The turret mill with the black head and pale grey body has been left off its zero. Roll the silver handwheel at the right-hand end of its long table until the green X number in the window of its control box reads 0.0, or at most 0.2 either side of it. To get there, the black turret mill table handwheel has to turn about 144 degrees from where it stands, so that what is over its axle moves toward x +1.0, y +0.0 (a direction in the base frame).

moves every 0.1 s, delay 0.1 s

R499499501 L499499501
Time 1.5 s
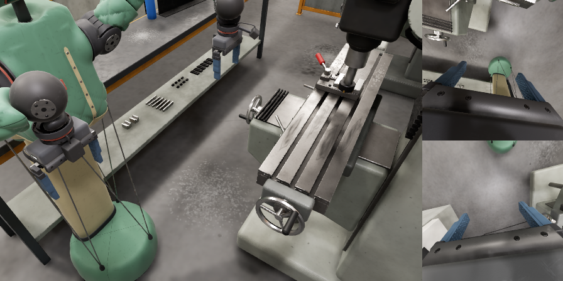C544 R426636357500600500554500584110e314600303 L513641479500600500446500416110e481554598

R505503500503502501500 L500498501499500499500
R513509499507506504497 L501498501499500496500
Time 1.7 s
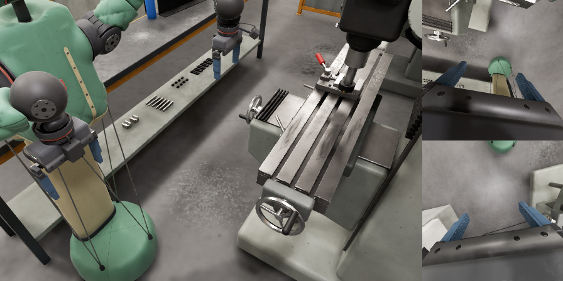C544 R426636357500600501554499584110e314600303 L513641479500600500446500416110e481554598

R525517498512511507500 L503498500498500494500
R536524497517515509494 L504497499497500492500
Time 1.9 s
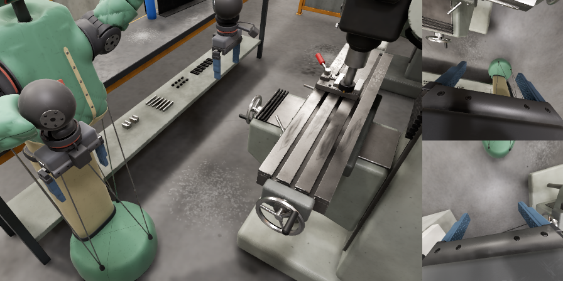C544 R430639357496600508559496581107e316600303 L513641479504600499446501416110e480554598

R542528496520518510500e540512497 L505497499497500491500
R543529495521519510493e540514498 L505496499496500491500
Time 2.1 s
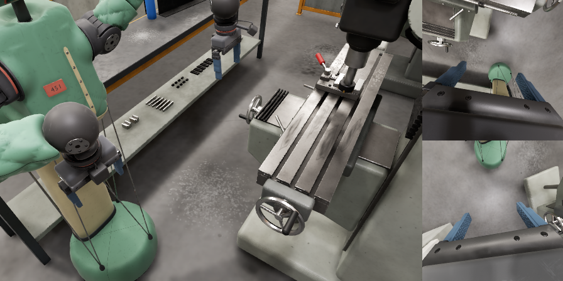C544 R439645356491597522569490572101e324602302 L515641478510599497446502416110e479553599

R542527496520518510500e541517499 L504495499496500491500
R543526497521518510493e541523499 L503495499497500490500
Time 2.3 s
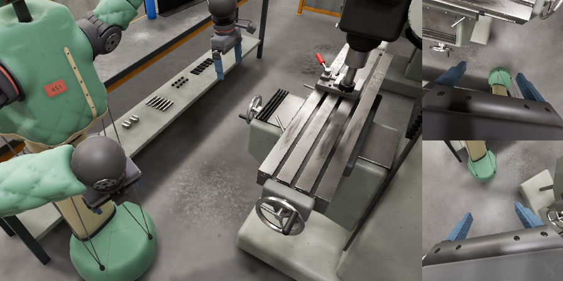C544 R449651355487591539579486559094e331605302 L516640477516598494447503416110e478553600

R543525497520518510500e540525500 L503496500497500491500
R543525496520518510492e542526502 L503495499496500491500
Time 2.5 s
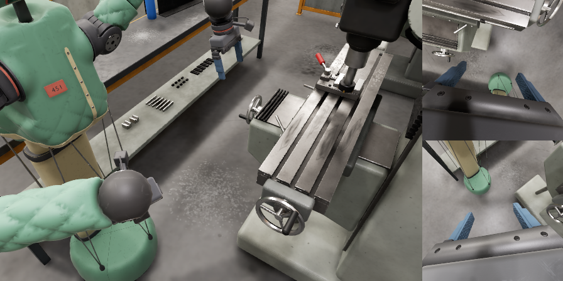C544 R459657354486583554588485546087e339610301 L517640477523597492447506415110e477552601

R545526496521519510500e541530503 L504496499496500491500
R545525496520519510492e541530505 L504496499497500491500
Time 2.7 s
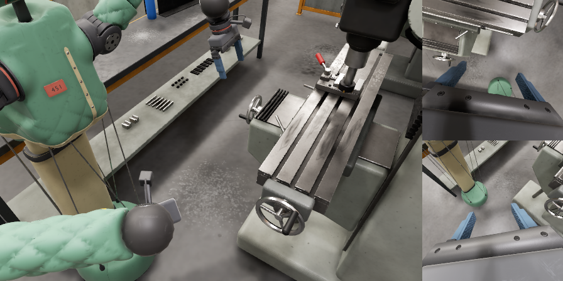C544 R469663353488572568594486531079e347615301 L518639477530595489447507415110e475552602

R547525496520519510500 L504495499497500491500
R547524497521518510495 L504495499497500491500
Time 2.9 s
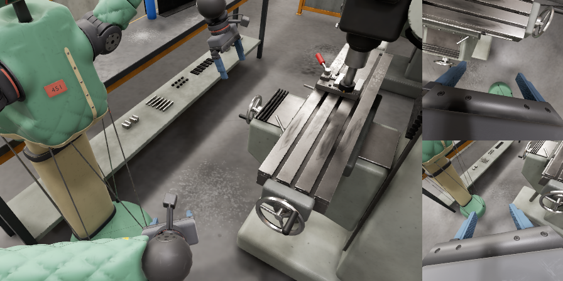C544 R479669351493560580598491515071e354621302 L519638476536592487448508415110e474551603

R547523497521518510500 L503496500497500491500
R548524497521519510496e539539512 L503495499496500491500
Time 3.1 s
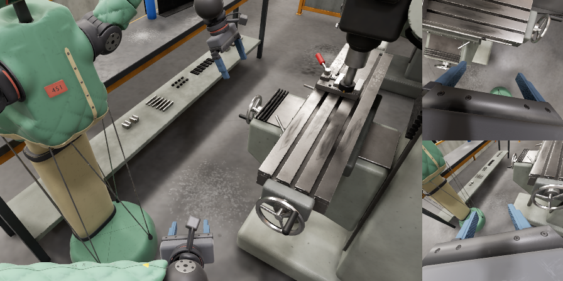C544 R490674351500546589600498501066e361628303 L521638476542589485449510415110e473551604

R548522497520519509500e538537514 L503495499496501491500e504498495
R549522498520519510500e538541517 L503495499497500491500e505496493
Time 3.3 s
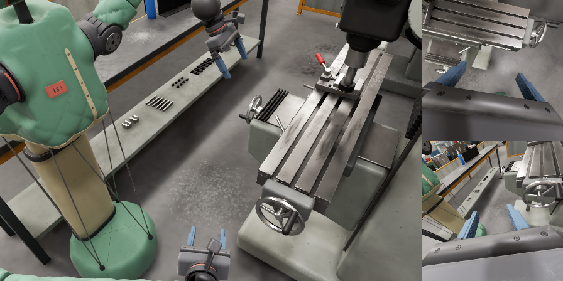C544 R500680349510533594599506487062e368636306 L522637475548586482449511415110e472551605

R550522498521519510500e538543519 L504494499497500491500e505496492
R550524499521519510500e537545522 L503496499497500491500e505500493
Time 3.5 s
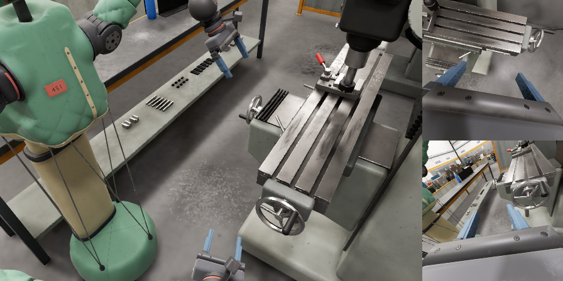C544 R512685349521520596595517476062e374643308 L523636475554582480450512414110e472550605

R551522500521519510500e535543524 L504495499497500490500
R550521502521519510500e533541525 L504495499497500491500
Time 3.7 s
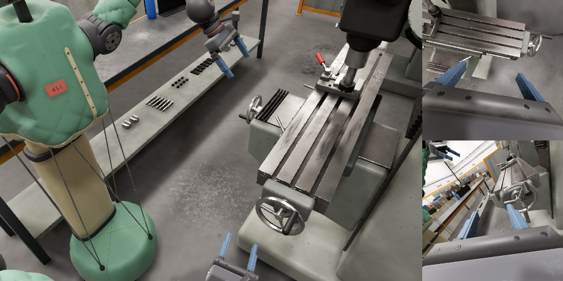C544 R523691348533507594590529467062e381652312 L524635475559578478451514414110e472551605

R548518506520518510500 L503495499496500491500
R546515510518517509500 L502494499496500491500
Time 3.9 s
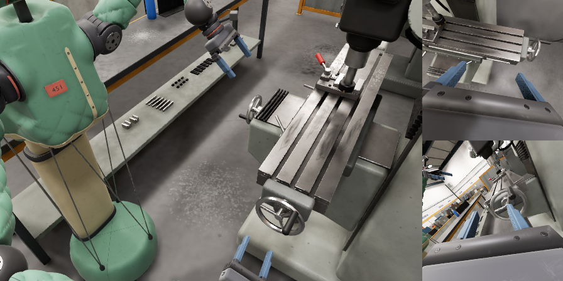C544 R534696349545496589582542461062e386660316 L525635474564573477452515414110e472551606

R541511517514514507500 L502494499497500491500
R533505524510510505500 L502494498497500491500
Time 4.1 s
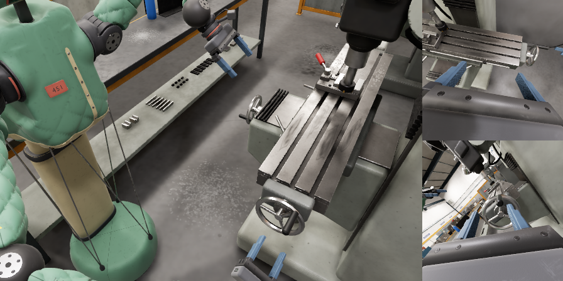C544 R544700351556488582574552457062e391667320 L526634474569568475453516413110e472552607

R526500528507506503500 L502494498497500490500
R520498530503503501500e525510521 L503494498497500490500
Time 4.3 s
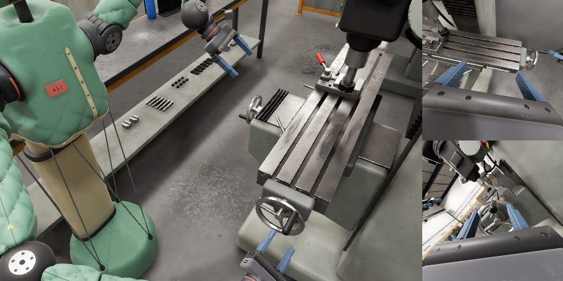C544 R551701357561485578569558457062e395672324 L527633474574562473454517413110e473553607

R517497528e525504520 L503494498497500491500
R515496526e525502519 L502494498496500491500
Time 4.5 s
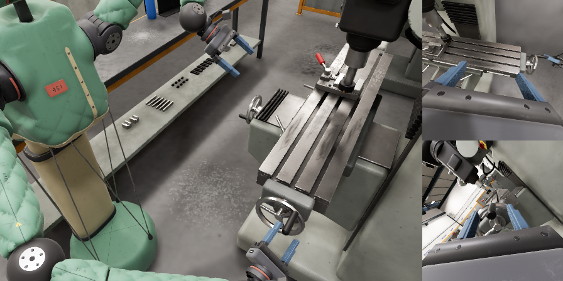C544 R556701363562484577568559457062e398674327 L528632474578556472455519413110e474553606

R513498522 L501495498497500492500
R509498516 L501495498498500493500
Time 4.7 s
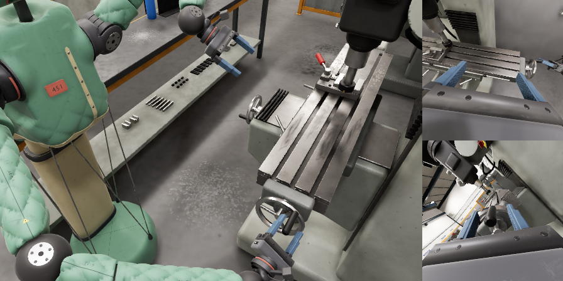C544 R559701369562484577568559457062e402674330 L529631473581550471456519412110e475555607

R504498511 L500495498498501495500
hold
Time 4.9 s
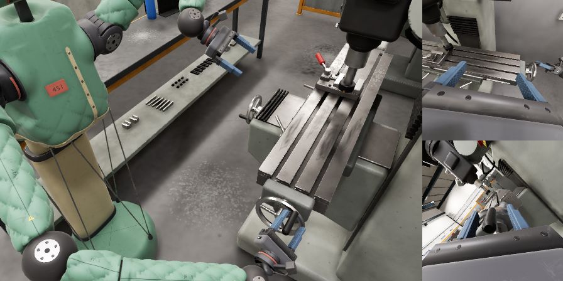C544 R562701372562484577568559457062e404674332 L530631473583546470457520412110e476556606

R498497500
hold
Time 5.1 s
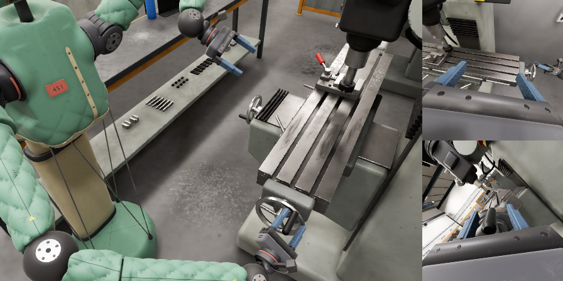C544 R562701372562484577568559456062e404674332 L530631473584545469457519412110e476557607

hold
hold
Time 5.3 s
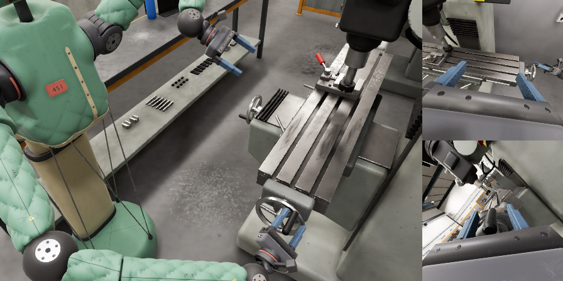C544 R562701372562484577568559456062e404674332 L530630473584545469457520412110e476557607

R498498500
R497497500 L497498500
R496497500
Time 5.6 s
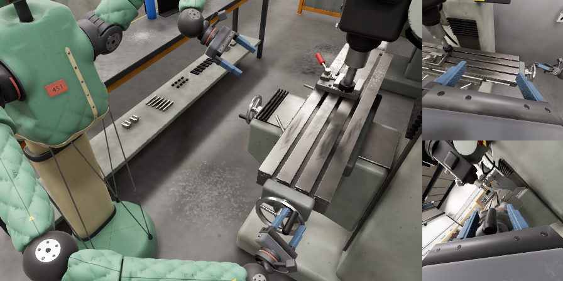C544 R562701373562484577568559456062e404674332 L530631473584545469457519412110e476557607

L497497500
hold
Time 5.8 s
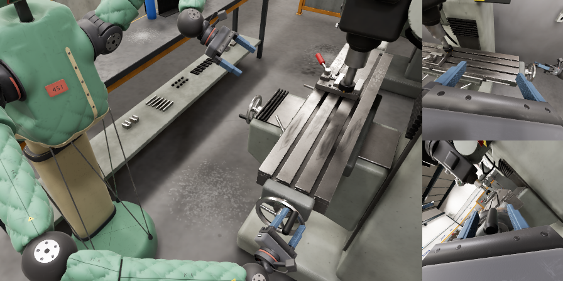C544 R561701373562484577568559456062e404674332 L529630473584545469457519412110e476557607

hold
R497498499501500500460
R496498498501501500460
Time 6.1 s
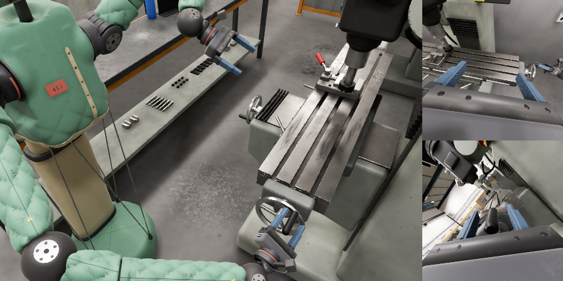C544 R561701372562484577568559456062e404674331 L529630473584545469457519412110e476557607

R496498498501501500460
R498498499501500501460
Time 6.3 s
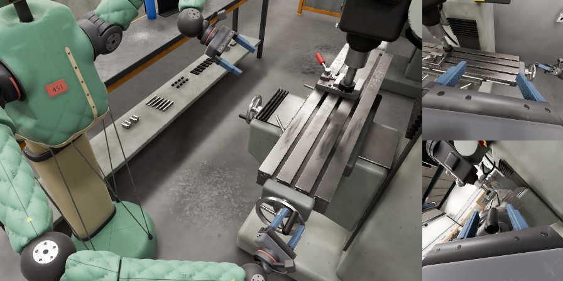C544 R561701372563484576568559456052e403674331 L530630473584545469457519412110e476557607

R501501498504500506470
R505505496507500511500
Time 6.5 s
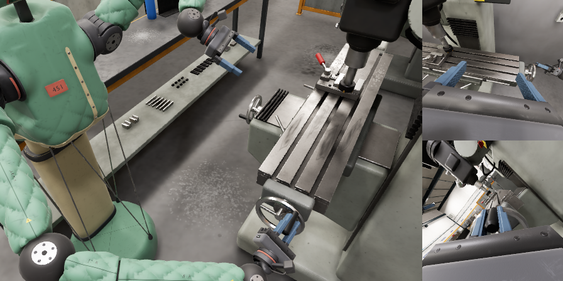C544 R561700372563484576568560457022e403675331 L529630473584545469457519412110e476557607

R508510494511500518500
R509514493515500523500e520493513
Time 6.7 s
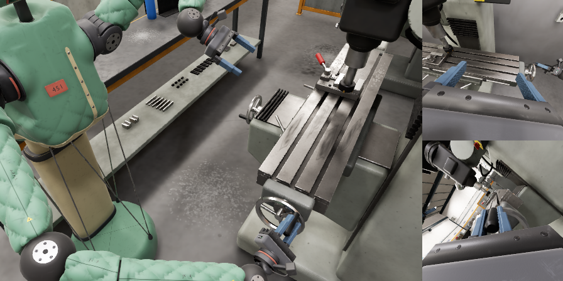C544 R562702371564485575562567460022e404674331 L529630473584545469457519412110e476557607

R508517494516500525500
R507518495516499525500
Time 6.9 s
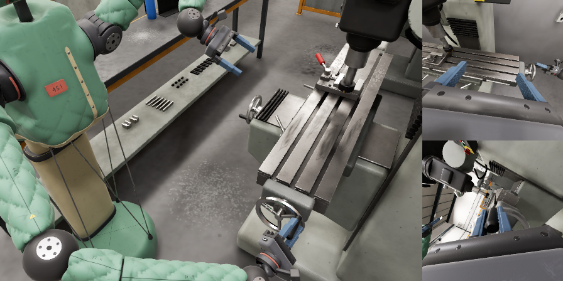C544 R564705370567488574550581468022e406672332 L529630473584545469457519412110e476557607

R504519496516499525500
R502519498516500524500
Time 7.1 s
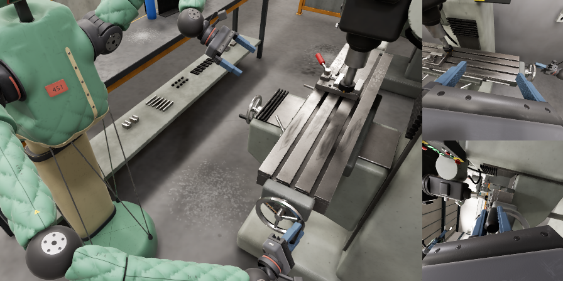C544 R566709368568492573532592479022e408670333 L530630473584545469457519412110e476557607

R500520499517500525500
R498520500516500525500e517498515
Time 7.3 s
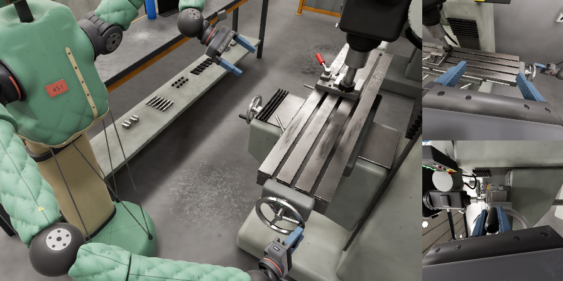C544 R567713367569497572514599491022e410668334 L530630473584545469457519412110e476557607

R496520502517500525500e517497515
R494519503516500524500
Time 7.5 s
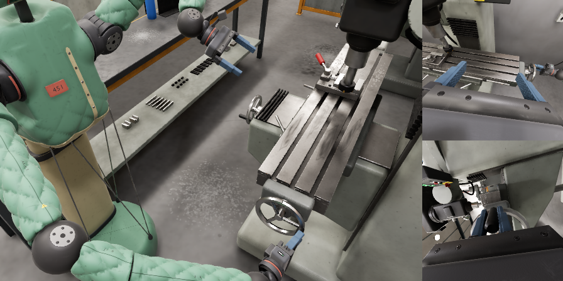C544 R567718367570501572495600503022e411667335 L530630473584545469457519412110e476557607

R492518505516500525500
R490517506516500524500
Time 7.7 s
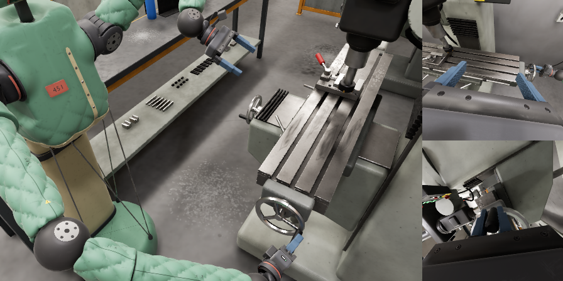C544 R567722368569506572476596516022e413665336 L529630473584545469457519412110e476557607

R488517507517500525500
R486515508517500525500e515498513 L497498500
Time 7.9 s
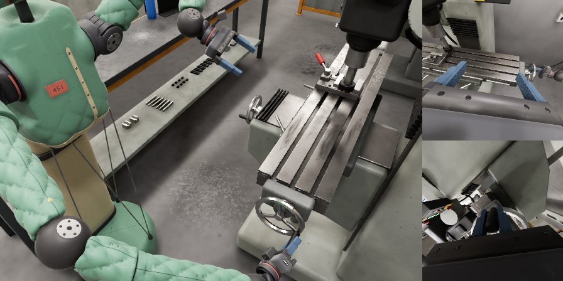C544 R565727368567510573459587527022e414663336 L530630473584545469457519412110e476557607

R485513509516500524500e513497512
R484511510516500525500
